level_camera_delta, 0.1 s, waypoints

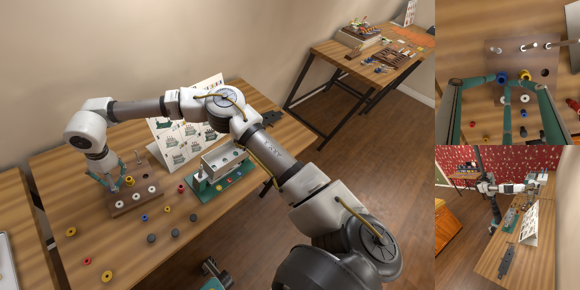R -279 698 332, 0 100 0, 100 0 -5, 22, tips 0 -38 200, 6 3 200, -6 3 199. Base. Camera 1627, 11 78 62, 99 -13 0

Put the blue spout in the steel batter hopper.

R496511500500500500499t500500500i500500500m500500501 B500500500
